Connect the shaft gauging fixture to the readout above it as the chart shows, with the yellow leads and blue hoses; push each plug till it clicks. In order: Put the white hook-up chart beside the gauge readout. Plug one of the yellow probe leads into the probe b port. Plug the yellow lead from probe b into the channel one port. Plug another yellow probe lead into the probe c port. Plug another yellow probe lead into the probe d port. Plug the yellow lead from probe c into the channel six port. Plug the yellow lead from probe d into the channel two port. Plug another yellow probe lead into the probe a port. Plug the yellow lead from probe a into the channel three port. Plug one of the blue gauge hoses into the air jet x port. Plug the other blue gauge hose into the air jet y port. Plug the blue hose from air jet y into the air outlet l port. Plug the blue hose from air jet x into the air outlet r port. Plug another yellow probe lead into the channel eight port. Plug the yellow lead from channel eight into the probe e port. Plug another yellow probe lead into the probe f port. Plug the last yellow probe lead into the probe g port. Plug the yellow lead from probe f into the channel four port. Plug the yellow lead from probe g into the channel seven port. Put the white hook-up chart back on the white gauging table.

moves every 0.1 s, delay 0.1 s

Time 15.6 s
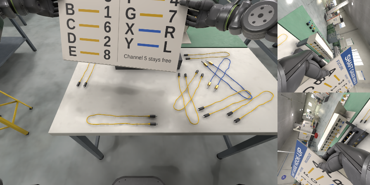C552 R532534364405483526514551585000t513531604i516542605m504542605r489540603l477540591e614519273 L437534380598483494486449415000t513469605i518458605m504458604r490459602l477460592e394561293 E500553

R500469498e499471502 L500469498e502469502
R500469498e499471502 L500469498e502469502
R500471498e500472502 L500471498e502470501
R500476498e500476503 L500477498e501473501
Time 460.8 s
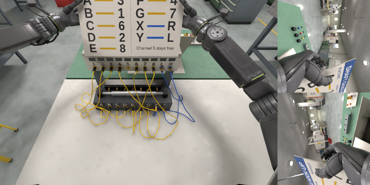C552 R539545401430438537501550587032t513515604i518557605m503562605r490564602l477558592e594575295 L443545402583451527499450413033t513486604i518442605m504437605r490436602l477433592e396540296 E500553

Rt500504500i500496500m500496500r500495500l500495500 Lt500496500i500505500m500505500r500505500l500504500
Rt500504500i500496500m500496500r500495500l500495500 Lt500496500i500505500m500505500r500505500l500504500
Rt500505500i500496500m500496500r500495500l500495500 Lt500496500i500505500m500505500r500505500l500505500
Rt500505500i500496500m500496500r500495500l500495500 Lt500496500i500505500m500505500r500505500l500505500
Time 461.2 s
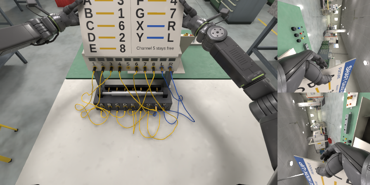C552 R539545401430438537501550587023t513520604i518553605m504557605r490558602l477552592e594575295 L443545402583451527499450413023t513481604i518448605m504443605r490442602l476438592e396540296 E500553

Rt500505500i500496500m500496500r500495500l500495500 Lt500496500i500505500m500505500r500505500l500505500
Rt500499500i500496500m500496500r500495500l500495500 Lt500495500i500505500m500505500r500505500l500505500
Ri500496500m500496500r500495500l500495500 Lt500495500i500505500m500505500r500505500l500505500
Ri500496500m500495500r500495500 Lt499500500i500505500m500505500r500505500l501506500
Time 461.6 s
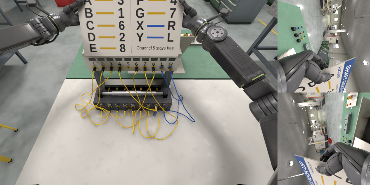C552 R539544401430438537501550587017t513521605i518548605m504552605r490552602l476546592e594575295 L443545402583451527499450413013t513477605i518454606m504449605r490448602l476445592e396540297 E500553

Ri500496500m500495500r500495500 Lt500501500i500505500m500505500r500505500l501506500
Ri500495500m500495500r500495500 Lm500505500r500505500l500506500
Rm500495500r500495500 Lm500505500r500505500l500506500
Rm500495500r500495500 Lt500497500m500501500r500505500l500506500
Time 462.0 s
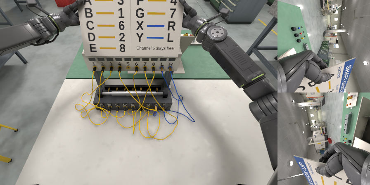C552 R539545401430438537501550587013t513519605i518543605m504546605r490546602l476544592e594575295 L443545402583451527499450413009t513479605i518458605m504455605r490454602l477452592e396540297 E500553

Rt500504500m500497500 Lt500491498i500503499m500500499
Rt500509499i500497499m500500499 Lt501485496i499507497m500501498r500504500l500503500
Rt501515497i499494498m500499499 Lt501481494i499509496m500503498r500505500l500505500
Rt501519494i499491496m500497498r500498500l500499500 Lt501485495m500503499
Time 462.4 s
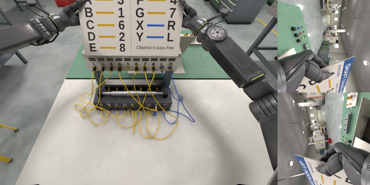C552 R539544401430438537501550587003t513526604i518540605m504544604r490542602l476544592e594575295 L443544402583451527499450413001t514472604i518461605m504457604r490459602l476457592e396540297 E500553

R500495499i499493497r500496500l500496500 L500495498
R500486498i499492497m500497499 L500486498i498510496m500502500r500503498
R503477489500502500500t501512496i499491496l501497500 L503477494500501499500
R507469473500504500500t501512496i499490495m500497499r501496498 L508471485500504499500r501504498l501501499
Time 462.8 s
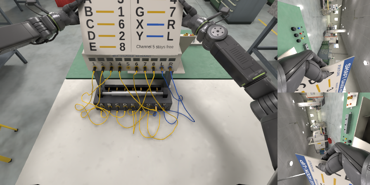C552 R539542401431438537501550586000t513529603i518540605m503541604r489540603l476541592e595572295 L443542402583451527499450414000t513471604i518461605m504459604r489460602l476460592e396539296 E500553

R512471453500506500500t501513496i499490495 L513473474500506500500t501486496
R516480438500507500500i497491496e550456462 L518479466500508500500
R519490430500509500500 L521487462500509500500
R518496428500509500500 L522494462500510500500
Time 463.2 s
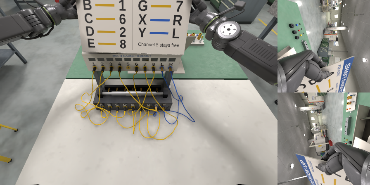C552 R544535385434438542508550586000t512529604i515539604m503540603r490539603l477540592e611557285 L448535394584451522493450414000t513471604i518461605m504459604r490461602l477460591e391534291 E500553

R517499428500509500500 L522498463500511500500
R515499430500509500500 L521499463500511500500
R513499434500508500500 L520499465501510500500
R511498441500507500500 L518499468501508500500
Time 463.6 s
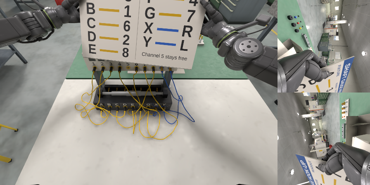C552 R549535364439438550517551584000t512528604i515539604m503540603r490539602l477540592e621552268 L455535382586451513483449415000t513471604i518461605m504459604r490461602l477460591e387534287 E500553

R508498454501505500500 L514499475501506500500
L509499484500504500500
R501499487 L504499493
hold
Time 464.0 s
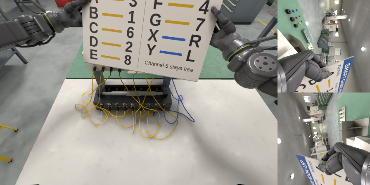C552 R551534354441438552521550584000t512528604i515539604m503540603r490539602l477540592e624551261 L458534377587451508479450416000t513471604i518461605m504459604r490461602l477460591e385534285 E500553

hold
hold
hold
Ri502490496r500498499
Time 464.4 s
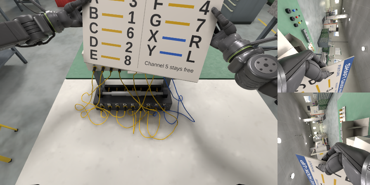C552 R551535353441438552521550584000t512528604i515539604m503540603r490539602l477540592e624551260 L458535376587451508479450416000t513471604i518461605m504459604r490461602l477460591e386534285 E500553

hold
hold
hold
B498501500
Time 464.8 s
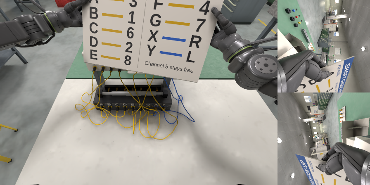C552 R551535353441438552521550584000t512528604i515539604m503540603r489539602l477540592e624551260 L458535377587451508479450416000t513471604i518461605m504459604r490461602l477460591e386534285 E500553

B492505500
B482512500
B472518500
B464524500
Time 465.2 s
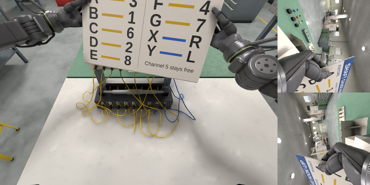C553 R551535352441438552521550584000t512528604i515539604m503540603r489539602l477540592e623550257 L458535376587451508479449416000t513471604i518461605m504459604r490461602l477460591e384533282 E500553

B457528500
B450533499
R499499500 B445536499
B443538500
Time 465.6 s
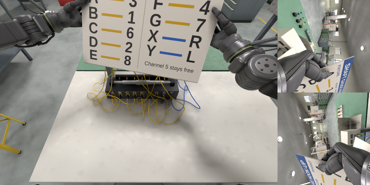C552 R551535353441438552521550584000t512528604i515539604m503540603r489539602l477540592e624551259 L458534376587451507479450416000t513471604i518461605m504459604r490461602l477460591e385534284 E500553

B442538500
B442538500
B443537500
B447534500
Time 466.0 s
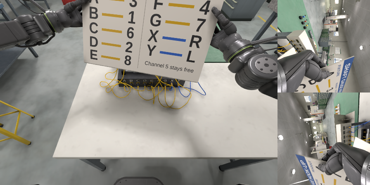C552 R551534353441438552521550584000t512528604i515539604m503540603r489539602l477540592e625551260 L458534377587451507479450416000t513471604i518461605m504459604r490461602l477460591e386534285 E500553

B452531499
B459527500
B467522500
B476515500
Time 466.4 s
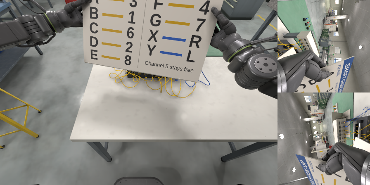C552 R551534354441438552521550584000t512528604i515539604m503540603r489539602l477540592e625551262 L458534377587450507479450416000t513471604i518461605m504459604r490461602l477460591e387534287 E500553

B485509500
hold
hold
hold
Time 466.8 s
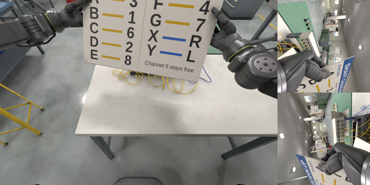C552 R552534354441438552521550584000t512528604i515539604m503540603r489539602l477540592e625551261 L458535377587451508479450416000t513471604i518461605m504459604r490461602l477460591e386534286 E500553

hold
hold
hold
hold
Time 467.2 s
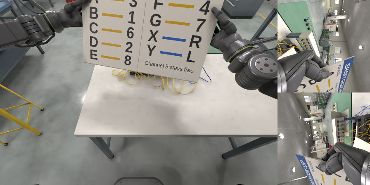C552 R551534353441438552521550584000t512528604i515539604m503540603r489539602l477540592e624551260 L458534376587451508479450416000t513471604i518461605m504459604r490461602l477460591e386534285 E500553

hold
Rm500499500r500499500
hold
hold
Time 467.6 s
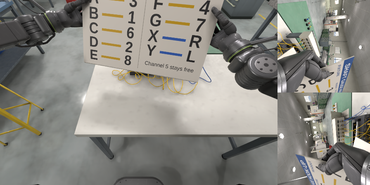C552 R551535353441438552521550584000t512528604i515539604m503540604r489540603l477540592e624551260 L458535377587451508479450416000t513471604i518461605m504459604r490461602l477460591e386534285 E500553

hold
R501507502 L501506502
R502517506 L503517506500500501500t500486495m500502499
R502533508 L503532508
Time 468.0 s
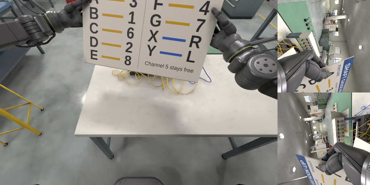C552 R552536354441438552521550584000t512528604i515539604m503540604r489540603l477540592e624551261 L458536377587451507479450416000t513471604i518461605m504459604r490461602l477460591e386534286 E500553

R502545506 L503545506
R501554503 L502553503
R500557500 L501557500
R500558499 L500558499
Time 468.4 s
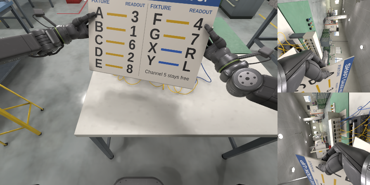C552 R552552356441438552521550584000t512528604i515539604m503540604r489540603l477540592e623557261 L459551379587451507479450416000t513471604i518461605m504460603r490461602l477460591e388542289 E500553

R499558499 L500558499
R499559499e492522510 L500559499
R499559499499500500500e491521511 L501559499
R500559499 L501559498
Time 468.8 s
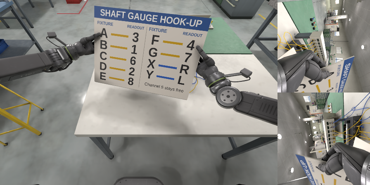C552 R552570356441438552521550584000t512528604i515539604m503540604r489540603l477540592e621564264 L459570380587451507479450416000t513471604i518461605m504460603r490461602l477460591e390552292 E500553

R500559499 L501559498
R499559498 L500559498
R499559498 L501559498
R499559498 L500558498
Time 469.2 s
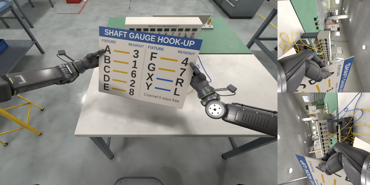C552 R552589356441438552521550584000t512528604i515539604m503540604r489540603l477540592e617572267 L459589380587451507479450416000t513471604i518461605m504460603r490461602l477460591e396562295 E500553

R499558499 L501558498
R499558499e480527513 L501558498
R500556499 L501557498
R499550498 L501550498
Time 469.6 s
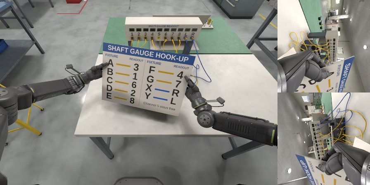C552 R552608356441438552521550584000t512528604i515539604m503540604r489540603l477540592e612580270 L459608380587451507479450416000t513471604i518461605m504460603r490461602l477460591e404574297 E500553

R499541498 L501541498
R499527498 L501526498
hold
Rr501498499
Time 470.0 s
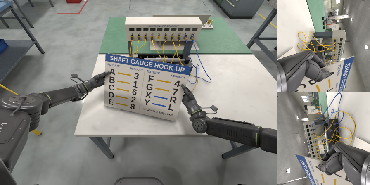C552 R552619356441438552521550584000t512528604i515539604m503540604r489540603l477540592e607586272 L459619379587451507479450416000t513471604i518461605m504460603r490461602l477460591e412582298 E500553

hold
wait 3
Rt501507498i501495498r500499499 L500498499t500493498i499504498m500501500r500502499
R500500499t500501500i500501500m500501500r499500500 L500499499t500501500i500499500m500501500r500501500
Rt500499500r500501500l500501500 Lm500499500r500499500l500499500
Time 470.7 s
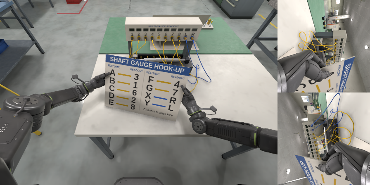C552 R552619356441438552521551584000t512528604i515539604m503540604r489540603l477540592e607586272 L459619379587451508479450416000t513472604i518461605m503460604r489460603l477460591e413583298 E500553

Rt500499500i499502500m500502500r500502500l500502500 Lt500501500i500499501m500498500r500498500
Rt500498499i499502500m500503500r500503500l500503500 Lt500501500i500498501m500497500r500496500l500498500
Rt500498499i499503500m500504500r501504500l500504500 Lt500502500i500498501m500496500l499496500
Rt500492500i499516501m500513501r501510500l499513500 Lt500509500i500489500m500489501r500486501l499488500
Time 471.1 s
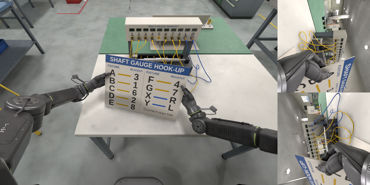C552 R552619356441438552521551584004t512525604i514541604m503543604r489542603l477542592e607586272 L459620380587451508479450416003t513474604i518459605m503458604r489458603l477459591e413583298 E500553

Rt501487501i501518501m500513501r500518500l500521500 L500499499t500513500i500482501m500487501r500484500l499480501
Rt501483501i501519501m500521501r500522500l499521500 Lt500516500i500477500m500484501r500482500l500480501
Rt500488500i503514500r500515500l500515500 Lm500484501r500484499l500485501
Rt500495500i503510500m500511500r500509499l500509500 Lt500506500i500489499m500488501l500489499
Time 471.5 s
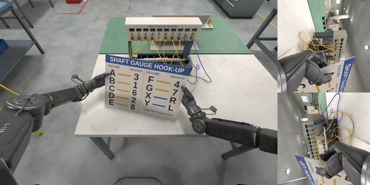C552 R552620356441438552521551584036t513512605i515560605m503560605r489562603l477563592e607586272 L459620380587451508479450416034t513488605i518439606m503442605r489440603l476439593e413583298 E500553

Rt500501500r500504499 Lt499500500l501494499
Lt500498500m500497500l501496499
hold
hold
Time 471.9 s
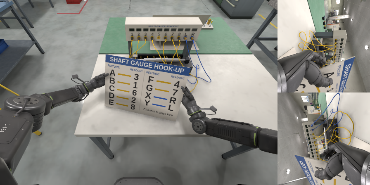C552 R552619356441438552521551584044t513511604i518568605m503568605r490568602l477570592e607586272 L459620380587451508479450416044t513489604i518432605m503433605r489432602l477430592e413583298 E500553

hold
R499500499
L500500499
R499501499
L500501498
R503503497 L496502498
R508508492 L489506497
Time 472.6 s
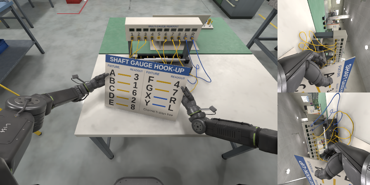C552 R552620356441438552521551584044t513511604i518568605m503568605r490568602l477570592e607587272 L459620380587451508479450416044t513489604i518432605m503433605r489432602l477430592e414583298 E500553

R513513488 L481510497
R517517484 L476513496
R518518483 L475513496e544531497
R515515486 L482508495e547531496
